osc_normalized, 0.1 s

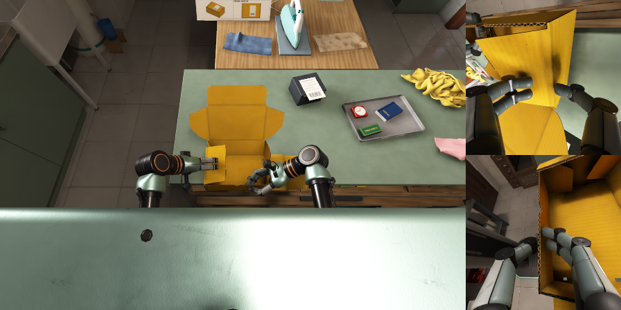R 308 -65 909, -18 75 -64, 97 2 -25, 0, tips 0 -7 145, 12 5 145, -12 10 145. L 385 88 933, 33 -53 -78, 18 85 -50, 30, tips 0 24 130, 12 -22 127, -12 -23 131. Base. Head 0 66. Camera 109 1 1628, 41 0 -91, 0 -100 0

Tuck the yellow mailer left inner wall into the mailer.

[0.000, 0.000, 0.000, 0.000, 0.000, 0.000, 1.00, 0.000, 0.000, 0.000, 0.000, 0.000, 0.000, 0.000, 0.000, 0.000, 0.000, 0.000, 0.000, 0.000, 0.000, 0.000, 0.48, 0.000, 0.000, 0.000, 0.000, 0.000, 0.000, 0.000, 0.000, 0.000, 0.000, 0.000, 0.000, 0.000, 0.000]
